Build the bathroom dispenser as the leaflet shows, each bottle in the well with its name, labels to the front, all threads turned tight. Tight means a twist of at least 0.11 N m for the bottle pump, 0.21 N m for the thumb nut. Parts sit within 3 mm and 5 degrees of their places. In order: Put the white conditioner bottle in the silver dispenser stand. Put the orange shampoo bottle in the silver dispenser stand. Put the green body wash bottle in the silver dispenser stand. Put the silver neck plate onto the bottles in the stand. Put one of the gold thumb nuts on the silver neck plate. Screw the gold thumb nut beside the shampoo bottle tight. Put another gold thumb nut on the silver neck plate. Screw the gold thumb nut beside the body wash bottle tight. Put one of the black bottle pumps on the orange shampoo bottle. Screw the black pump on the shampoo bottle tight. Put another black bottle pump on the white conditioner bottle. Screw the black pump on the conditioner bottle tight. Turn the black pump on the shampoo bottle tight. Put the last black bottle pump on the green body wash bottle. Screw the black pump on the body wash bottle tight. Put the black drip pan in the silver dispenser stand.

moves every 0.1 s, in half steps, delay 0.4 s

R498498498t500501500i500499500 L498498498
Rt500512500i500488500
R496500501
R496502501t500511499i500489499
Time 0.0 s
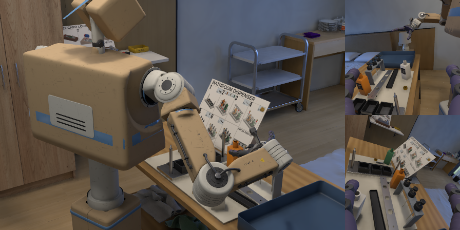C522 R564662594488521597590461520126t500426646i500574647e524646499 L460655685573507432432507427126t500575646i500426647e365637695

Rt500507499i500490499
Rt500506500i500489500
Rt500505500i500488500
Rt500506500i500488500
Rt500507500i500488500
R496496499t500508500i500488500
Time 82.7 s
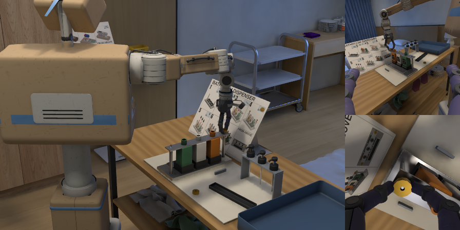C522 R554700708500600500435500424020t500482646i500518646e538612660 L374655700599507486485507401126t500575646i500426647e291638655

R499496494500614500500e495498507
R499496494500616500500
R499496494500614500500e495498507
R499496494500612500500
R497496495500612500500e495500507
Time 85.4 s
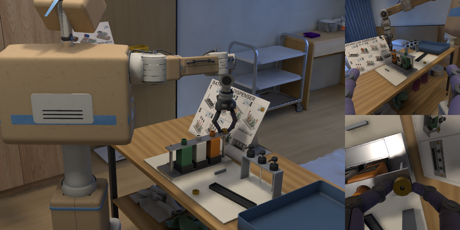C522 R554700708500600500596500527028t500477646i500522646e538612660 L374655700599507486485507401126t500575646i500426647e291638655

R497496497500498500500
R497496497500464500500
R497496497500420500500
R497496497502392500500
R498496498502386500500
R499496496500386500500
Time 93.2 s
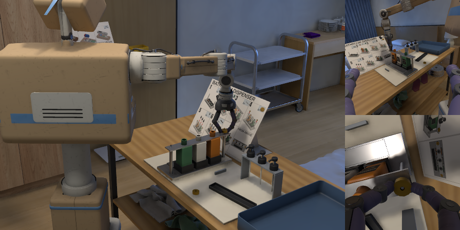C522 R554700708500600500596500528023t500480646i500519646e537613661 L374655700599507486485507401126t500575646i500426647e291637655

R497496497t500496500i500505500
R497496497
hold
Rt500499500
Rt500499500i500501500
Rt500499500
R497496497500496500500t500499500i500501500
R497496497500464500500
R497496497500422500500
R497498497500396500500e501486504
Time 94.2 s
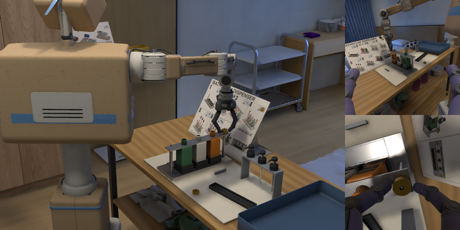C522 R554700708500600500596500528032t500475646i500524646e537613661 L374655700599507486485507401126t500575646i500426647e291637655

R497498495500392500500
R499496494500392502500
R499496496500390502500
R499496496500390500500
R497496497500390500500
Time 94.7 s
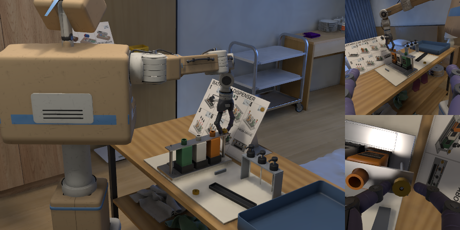C522 R554700708500600500559500581033t500475646i500525646e538610661 L374655700599507486485506401126t500575646i500426647e291638655

R497496497500390500500
R497496497500394500500
R497496497500392500500
R499496496500392500500
R497498497500392500500
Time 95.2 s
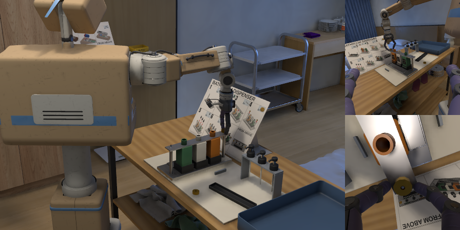C522 R554700708500600500465500594033t500475646i500524646e538608661 L374655700599507486485507401126t500575646i500426647e291638655

R498498498502390500500
R497496497500392500500e493502506
R499496496500392500500
R499498496500392500500e493504504
R498496498500390500500
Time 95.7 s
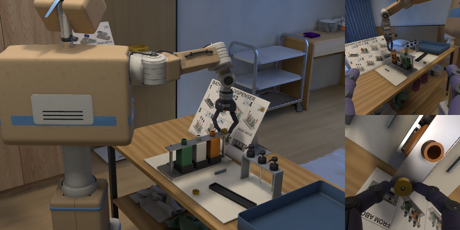C522 R554700708500600500403500522033t500475646i500524646e538605661 L374655700599507486485507401126t500575646i500426647e291638655

R497496497500392500500e495506507
R497496497502396500500i500501501
R499498496500428500500
R499496496500468500500
hold
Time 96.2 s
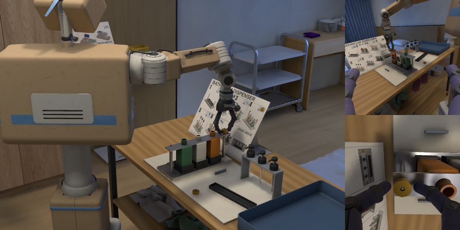C522 R554700708500600500427500431033t500475646i500524646e537605661 L374655700599507486485507401126t500575646i500426647e291638655

R499496496
Rt500503500i500496500
Rt500505500i500494500
hold
Rt500505500i500494500
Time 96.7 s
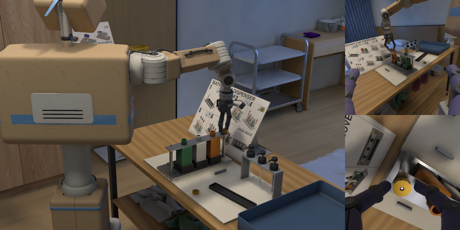C522 R554700708500600500453500412034t500475646i500525647e538605661 L374655700599507486485507401126t500575646i500426647e291638655

Rt500505500i500494500
Rt500502499i500495498
Rt500508497i500487495
R498498498t500514494i500478490
R498498498500502500500t500516493i500476489
R498496498500534500500t500517493
R498496498502574500500t500516494i500476490
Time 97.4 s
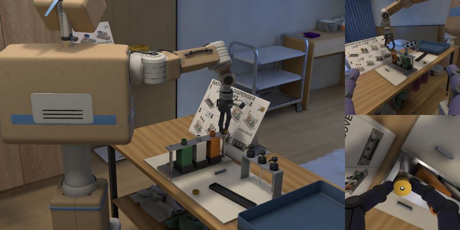C522 R554700708500600500453500412022t500480646i500519647e538605661 L374655700599507486485507401126t500575646i500426647e291638655

R497496497502596500500
R497496497500602500500
R500496498500604500500
R498496498500604500500
R497496497500604500500
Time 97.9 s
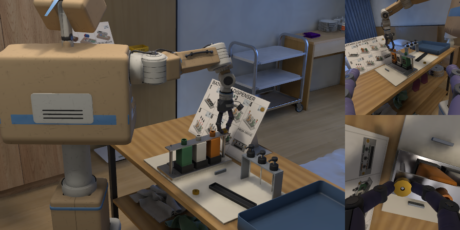C522 R554700708500600500420500439020t500481645i500518646e538607660 L374655700599507486485507401126t500575646i500426647e291638655

R500496498500606500500
R500496498500604500500
R497496497500604500500
R499496496500606500500e495502505
R500496498500602500500
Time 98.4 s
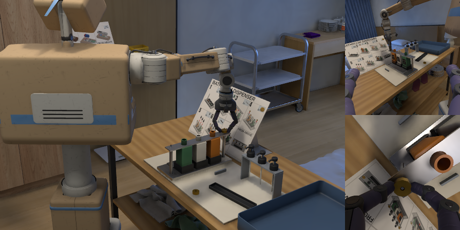C522 R554700708500600500404500529020t500482646i500518646e538610661 L375655700599507486485507401126t500575646i500426647e291638655

R500496498500588498500
R499496496500568498500e495498505
R499496496500556500500
R499496496502552500500
R499496496500552500500
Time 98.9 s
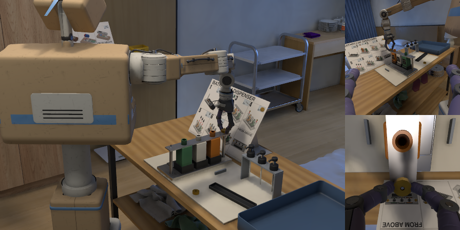C522 R554700708500600500462500593020t500481646i500518646e537612661 L374655700599507486485507401126t500575646i500426647e291637655

R499496496500552500500
R497496497500552500500e494498508
R497496497500552500500
R497496497500552500500
R497496497500552500500
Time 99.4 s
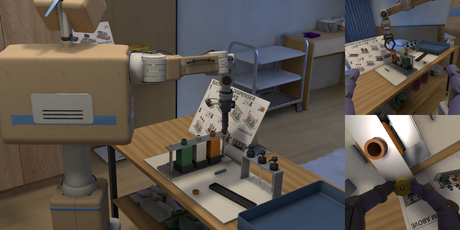C522 R554700708500600500510500599020t500481646i500518646e537612661 L374655700599507486485507401126t500575646i500426647e291638655

R499496496500552500500e495494505
R499496496500552500500
R497496497500542500500
R497496497500530500500
R497496497500522500500
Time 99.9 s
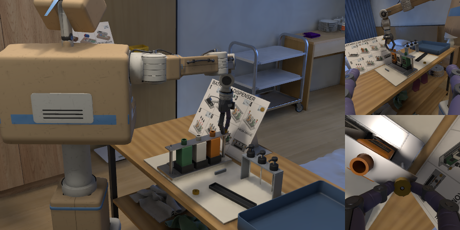C522 R554700708500600500554500584020t500481646i500518646e537612661 L375655700599507486485507401126t500575646i500426647e291638655

R497496497500518498500
R497496497502518498500
R497496497502518500500
R497496497500520500500
R499496496500520500500
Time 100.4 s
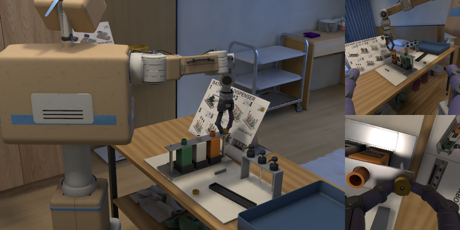C522 R554700708500600500574500567021t500481646i500518646e537612661 L375655700599507486485507401126t500575646i500426647e291638655

R497496497500520500500
R497496497500500500500
hold
hold
hold
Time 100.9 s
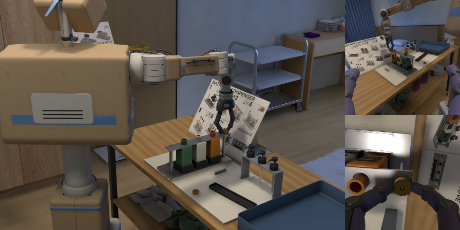C522 R554700708500600500584500555021t500481646i500518647e538612660 L374655700599507486485507401126t500575646i500426647e291638655

hold
Rt500515494i500478491
Rt500507498i500490497
Rt500499500i500501500
Rt500497500i500502500
Rt500496500i500504500
Rt500495500i500506500
hold
Rt500498500i500503500
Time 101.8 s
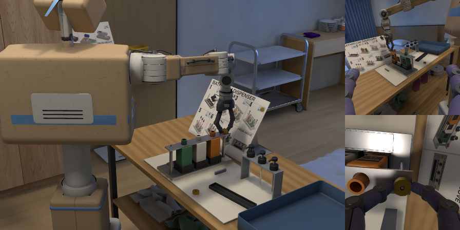C522 R554700708500600500582500558024t500479646i500520647e538612660 L374655700599507486485507401126t500575646i500426647e291638655

hold
hold
R497494497 L499496496
R497484497e493498506 L499486496e508492506
R497470497e493488506 L499472496e510480506
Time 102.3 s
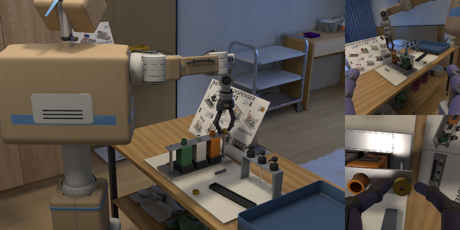C522 R554700708500600500582500558035t500474646i500525647e537612660 L374655700599507486485507401126t500575646i500426647e291638655

R499456496e493476506 L499456496e510468506
R497446497e493470506 L499446496e508464506
R497448495e493468506 L499448496e508462506
R497456495e492468508 L499456496e510462508
R497456497e492466508 L499456496e510460508
R497452497e492462508 L500452498e508458506
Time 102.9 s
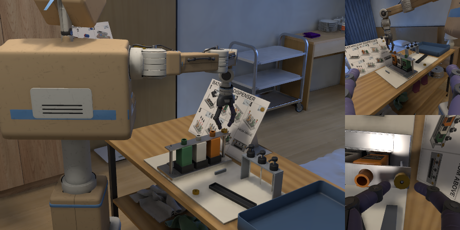C522 R554692708500600500582500558035t500474646i500525647e537608660 L374647700599507486486507401126t500575646i500426647e292632655

R497454495e494462508 L497454497e508458506
R497454497e494460508 L499456496e508460506
R497460497e494462508 L499462496e510462508
R497472497e492468508 L499472496e510466508
Le510480508
